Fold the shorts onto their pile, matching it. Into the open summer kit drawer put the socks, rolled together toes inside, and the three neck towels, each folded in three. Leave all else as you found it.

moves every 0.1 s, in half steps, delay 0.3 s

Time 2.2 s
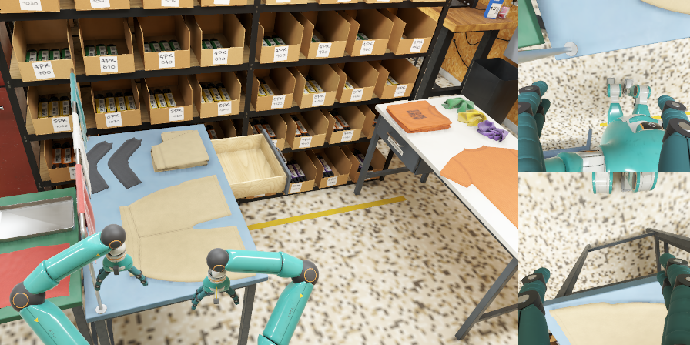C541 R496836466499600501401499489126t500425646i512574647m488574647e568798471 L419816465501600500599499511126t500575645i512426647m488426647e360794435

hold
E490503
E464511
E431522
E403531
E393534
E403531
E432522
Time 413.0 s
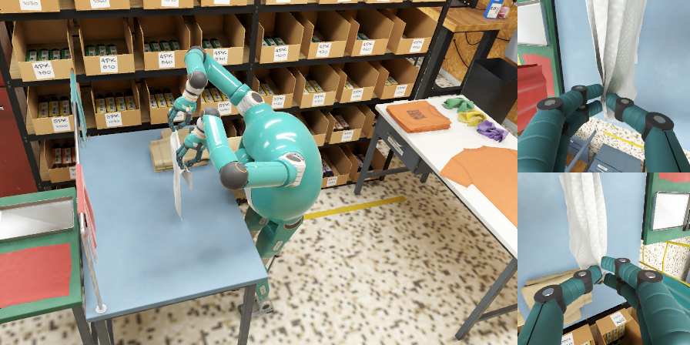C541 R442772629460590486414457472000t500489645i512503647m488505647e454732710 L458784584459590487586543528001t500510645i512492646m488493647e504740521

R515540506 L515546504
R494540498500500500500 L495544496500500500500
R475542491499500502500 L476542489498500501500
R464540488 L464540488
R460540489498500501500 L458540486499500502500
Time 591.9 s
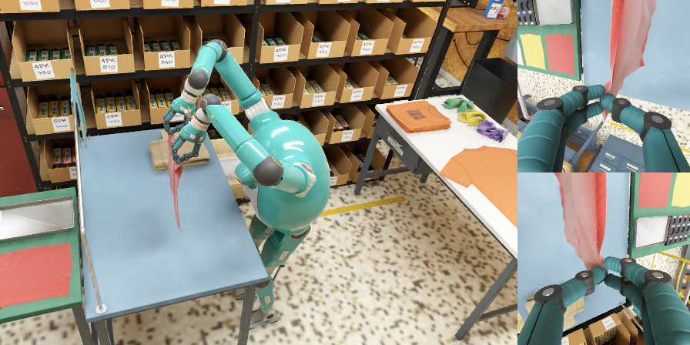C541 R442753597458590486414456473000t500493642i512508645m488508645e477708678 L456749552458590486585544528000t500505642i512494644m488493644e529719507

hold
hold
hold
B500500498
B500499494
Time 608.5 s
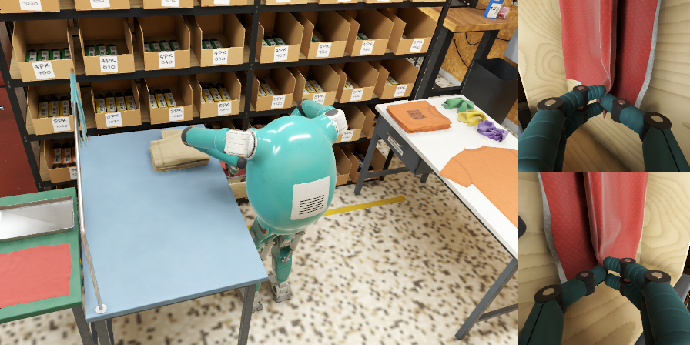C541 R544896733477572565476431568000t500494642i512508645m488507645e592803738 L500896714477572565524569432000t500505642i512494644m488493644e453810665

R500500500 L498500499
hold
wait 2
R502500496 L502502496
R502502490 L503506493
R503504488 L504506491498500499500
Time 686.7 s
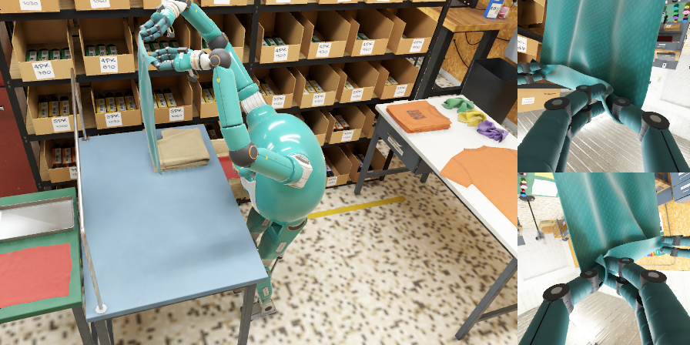C541 R416673626455523414584480450000t500496646i512507647m488505647e476714714 L433673582409524534470520407000t500507645i512495648m488496646e510724532

R468542477501500496500 L468542477501500496500
R472540479501500496500 L472538479501500496500
R474538479501500496500 L474538479501500496500
R474540479501500496500 L474538477501500496500
R472540477501500496500 L471538476501500496500
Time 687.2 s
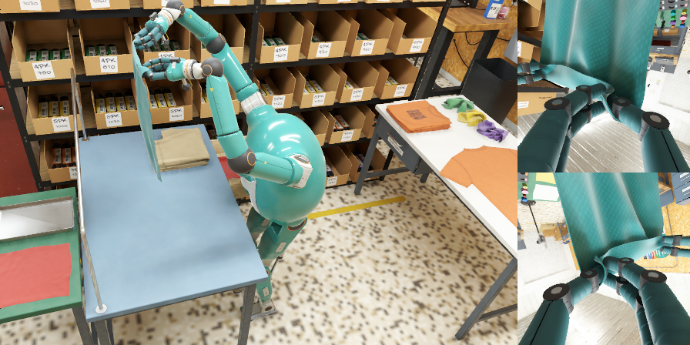C541 R410681622455525414584478450000t500496646i512507647m488505647e473716714 L427681577410526534471522407000t500507645i512495648m488496646e508729528

R472540477501500496500 L471540476501500496500
R472540479501500496500 L472540479502500494500
R471540480502500494500 L472538479
R472538479 L472538479501500496500
R472538479501500496500 L472540477501500496500
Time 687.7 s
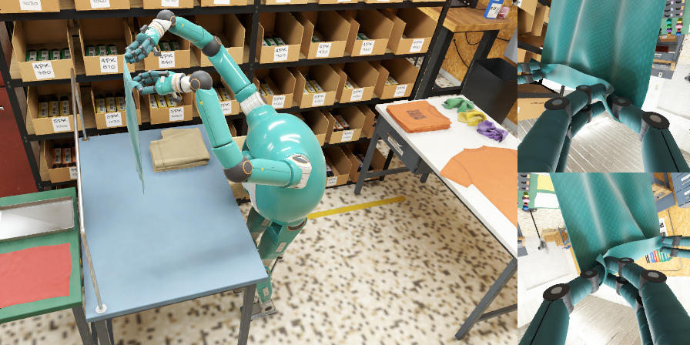C541 R402692615457528414583476450000t500496646i512507647m488505647e468719710 L419693571411529535472524407000t500507645i512495648m488496646e506737524

R472540479503500497500 L472540479501500496500
R472538479503500497500 L472540479501500496500
R472540479501500496500 L472540479501500496500
R472538479501500496500 L472540479501500496500
R472540479501500496500 L472538479501500496500
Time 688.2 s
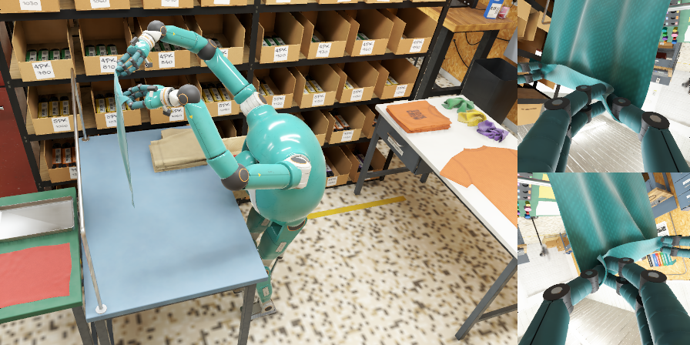C541 R394703610458532415582474450000t500496646i512507647m488505647e463722706 L411703565412532535473527408000t500507645i512495648m488496646e504744522

R472538479501500496500 L472538477501500496500
R472538479501500496500 L472540477501500496500
R472538477501500496500 L472540479501498496500
R472540479501500496500 L472538479501498496500
R475542480501500496500 L474540479501500496500
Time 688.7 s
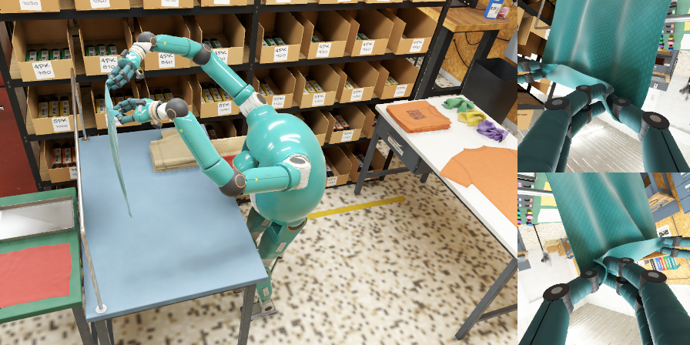C541 R387713604459534415581472449000t500496646i512507647m488505647e459725701 L404713560413534536474529408000t500507645i512495648m488496646e502748521

R477544483501500496500 L477544481501500496500
R479546483501500496500 L479546483501500496500
R479546483501500496500 L479546483
R479546483 L479546481501500496500
R479544483501502496500 L479546481
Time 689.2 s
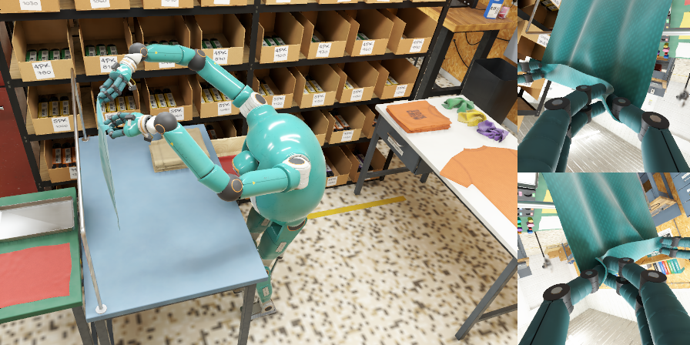C541 R380725598461537416580469449000t500496646i512507647m488505647e454731694 L397725553414537536475531408000t500507645i512495648m488496646e500755521

R480544484 L480544484501500496500e500516496
R480546484501500496500 L480546484
R481546482e487518478 L479546481501500496500
R480546484501500496500e491516479 L480546484501500496500
R492546493502500494500 L493546491502500494500
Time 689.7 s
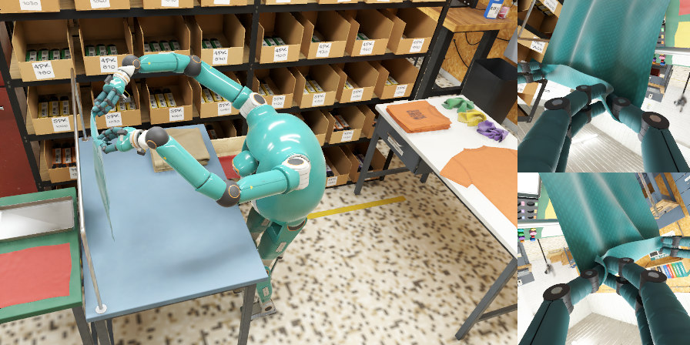C541 R374738594461539416579467448000t500496646i512507647m488505647e450736690 L391738549416539536476533409000t500507645i512495648m488496646e499761520

R504552501504500491500 L504552500503500493500
R511548506504500491500 L513550505503500493500
R513546505503500493500 L515546506503500493500
R509530504502500494500 L509530504502500494500
R504510501
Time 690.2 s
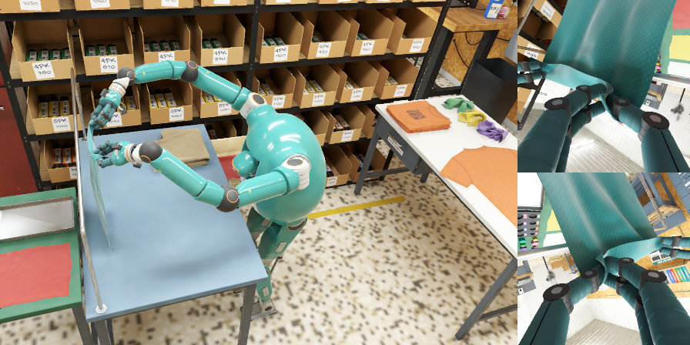C541 R372751591464543417577464448000t500497646i512507647m488505647e448740689 L389751547418543537478536410000t500506645i512495648m488496646e500768519

hold
hold
hold
hold
L498500499
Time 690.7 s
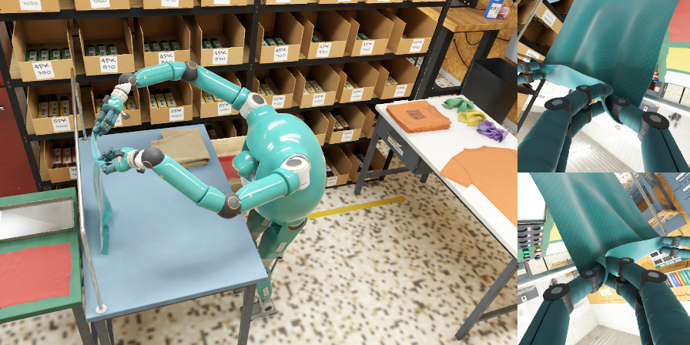C541 R373756592466545418576462448000t500497646i512507647m488505647e448741690 L391756547419545538479538410000t500506645i512495648m488496646e501770517

R497500501
hold
Rt500527483
R500500500
hold
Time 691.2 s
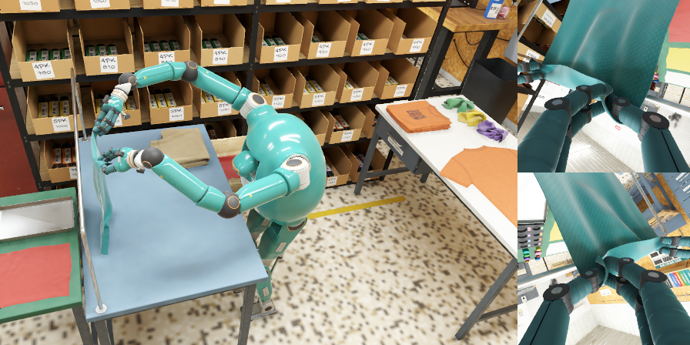C541 R373756592466545418576462448000t500497646i512507647m488505647e448741690 L390756547419545538479538410000t500506645i512495648m488496646e500770518

hold
hold
hold
hold
hold
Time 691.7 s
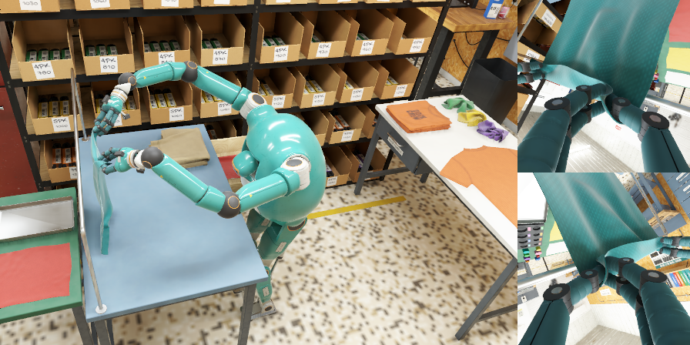C541 R373756592466545418576462448000t500497646i512507647m488505647e448741690 L390756547419545538479538410000t500506645i512495648m488496646e500770518

hold
hold
hold
hold
hold
hold
hold
hold
hold
hold
hold
hold
hold
hold
hold
hold
hold
hold
hold
Lt500475485
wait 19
R494494498499500502500 L494494498
R491488496 L489486496
R489484494499502502500 L487484495497500501500
R488484493 L489486496
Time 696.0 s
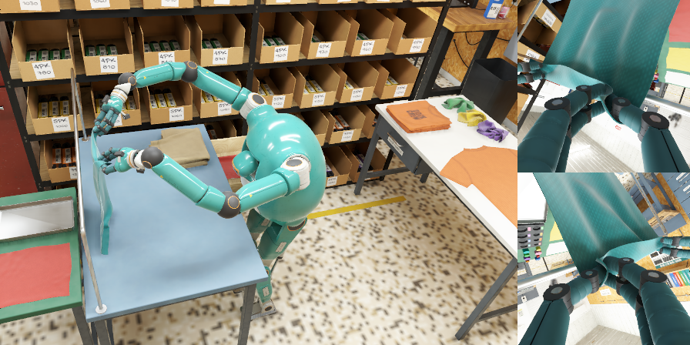C541 R373756592466545417576462448000t500497646i512507647m488505647e447741690 L390756547419545538479538410000t500506645i512495648m488496646e500769518

R488484493499500502500 L489484494499500504500
R489484496499500504500 L489484494
R489486496 L487484495
R489484496 L488482498499500502500
R489484496499500504500 L489484496499498504500
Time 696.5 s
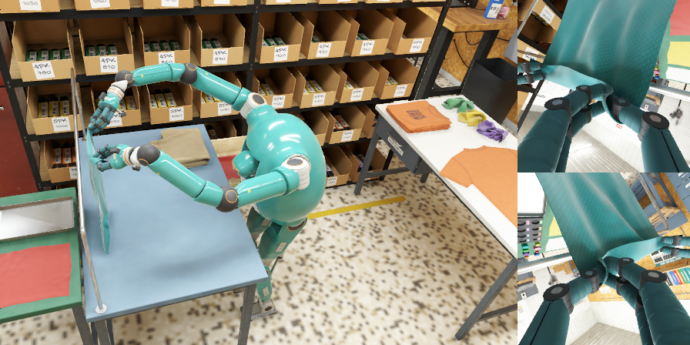C541 R370751590464543417577463448000t500497646i512507647m488505647e447741685 L387752546418544538478537410000t500506645i512495648m488496646e498765521

R488486493 L488484493
R487486495 L488484493499500502500
R489486496499502502500 L489486496499500502500
R493490497 L494492498
L498496499
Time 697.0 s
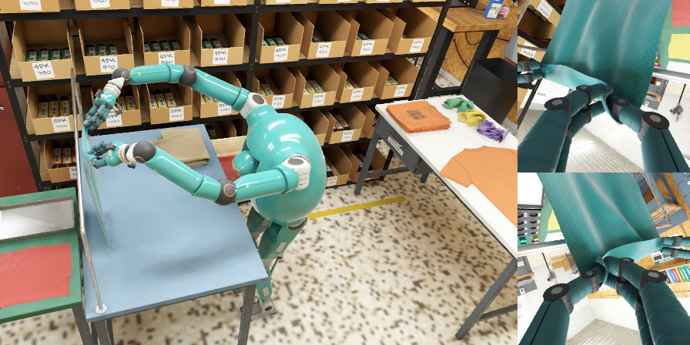C541 R366747589463542417578465448000t500497646i512507647m488505648e447741680 L383747544417542537478536409000t500506645i512495648m488496646e496761526

hold
hold
hold
hold
hold
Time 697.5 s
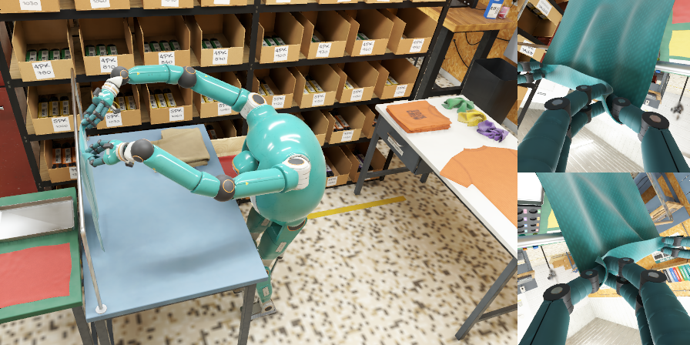C541 R365746589462542417577465447000t500497646i512507647m488505648e447741678 L382746544417542537478535409000t500506645i512495648m488496646e495760527

hold
hold
hold
hold
hold
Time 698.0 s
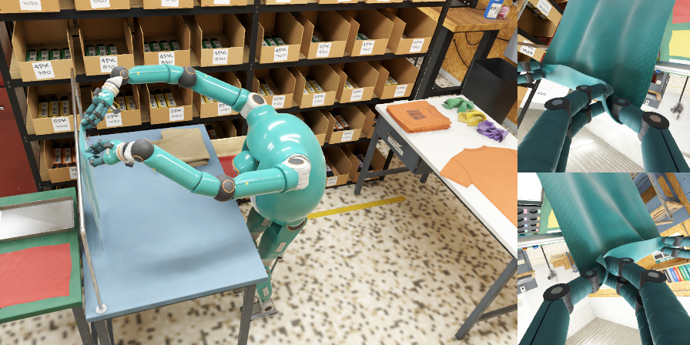C541 R365746589462542417577465447000t500497646i512507647m488505648e447741678 L382746544417542537478535409000t500506645i512495648m488496646e495760527

hold
hold
hold
hold
hold
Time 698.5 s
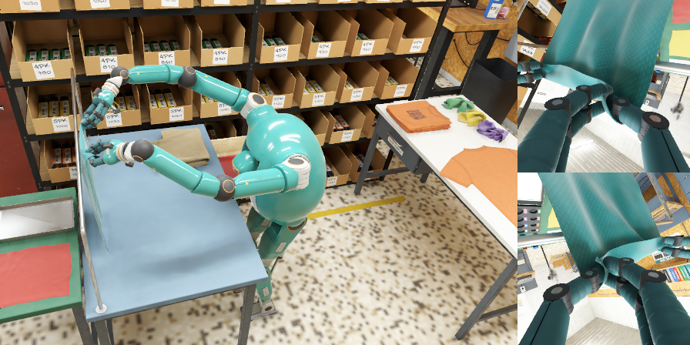C541 R365746589462542417577465447000t500497646i512507647m488505648e447741678 L382746544417542537478535409000t500506645i512495648m488496646e495760527

hold
hold
hold
hold
hold
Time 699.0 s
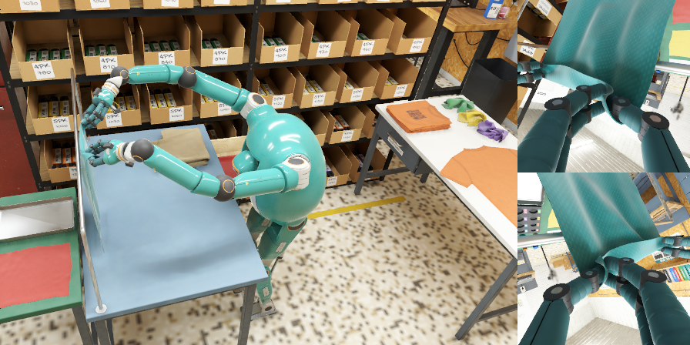C541 R365746589462542417577465447000t500497646i512507647m488505647e447741678 L382746544417542537478535409000t500506645i512495648m488496646e495760527

hold
hold
hold
hold
hold
hold
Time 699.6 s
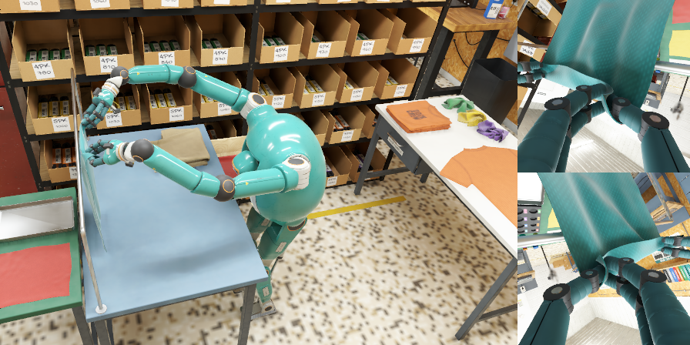C541 R365746589462542417577465447000t500497646i512507647m488505648e447741678 L382746544417542537478535409000t500506645i512495648m488496646e495760527

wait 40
R504510501 L502512501
R506522502500498500500 L506522502498502499500
R507526503 L510526502
R513518505 L514520503
R518510509503500499500 L519512507
R524506511 L524506511501500498500
R526504510501500498500 L526504510
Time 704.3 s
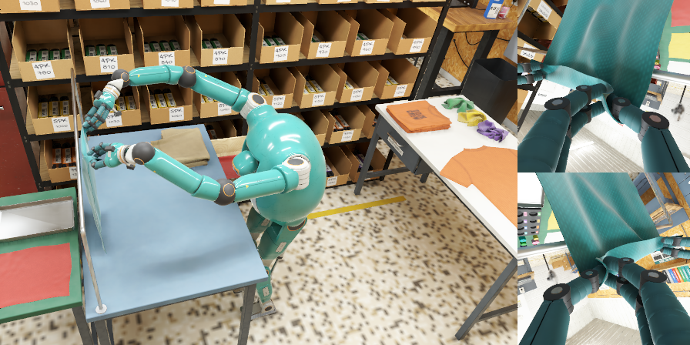C541 R367750589463542417578465448000t500497646i512507647m488505648e446742683 L384750545417542537477535409000t500506645i512495648m488496646e497764523

R526506510 L526506510
R526504510501500498500 L524506509501500496500
R526504510501500496500 L524506509
R525506512 L526508510
R524510509501498496500 L524510509501502496500e516508480
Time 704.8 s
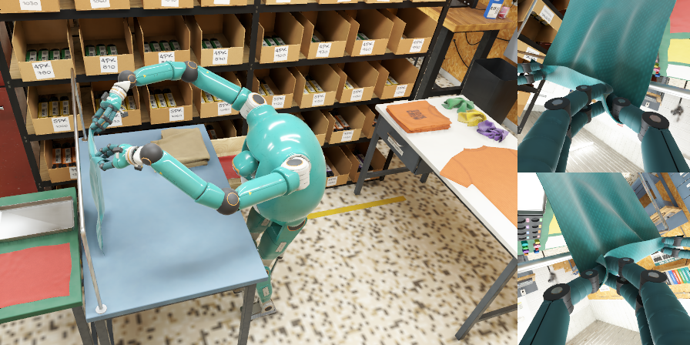C541 R373752592463543417577464447000t500497646i512507647m488505648e448739691 L390752547418543537478535409000t500506645i512495648m488496646e500768518

R522512508501498496500 L522512510504502495500e515504484
R520518510502500494500 L521516508502500494500
R521516508502500494500 L521518508501500496500
R521520508502500494500 L519520507502500494500
R521518508502500494500 L519518507502500494500
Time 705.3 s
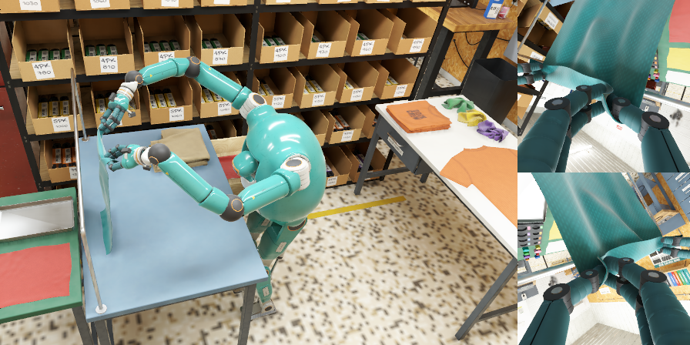C541 R379754594465545418576463447000t500497646i512507647m488505648e450738696 L396754549419545538478537410000t500506645i512495648m488496646e504770514

R518518509502500494500 L518516509502500494500
R518518509502500494500 L519520507502500494500
R519518507 L519518507502502494500
R514510503503500497500 L512510502
R504504501 L504502501
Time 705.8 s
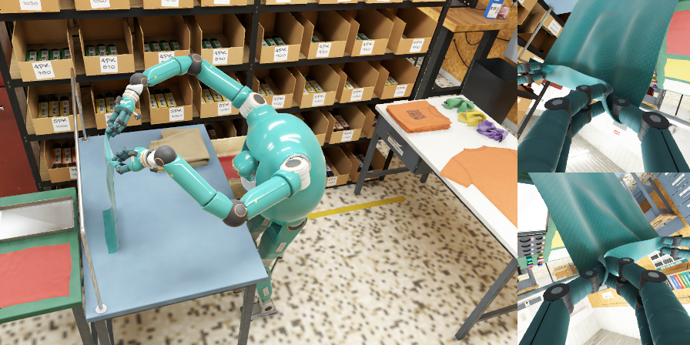C541 R385760596467548419574460446000t500497646i512507647m488505648e452737702 L402760552421548539481540410000t500506645i512495648m488496646e507774510

R500500500500500500500
hold
hold
hold
hold
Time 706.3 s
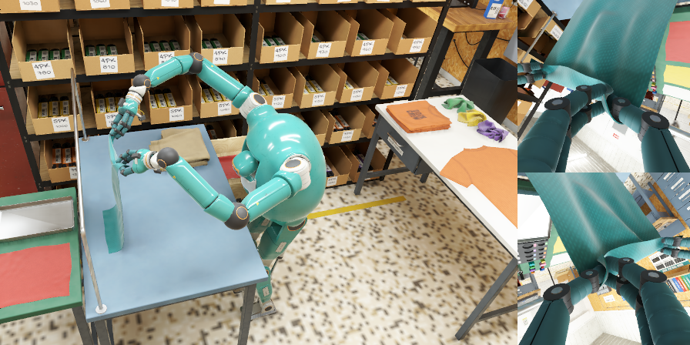C541 R387762597468549419574459446000t500497646i512507647m488505648e453736703 L404762552423549539481541411000t500506645i512495648m488496646e508774510

hold
hold
L500500500500498500500
hold
hold
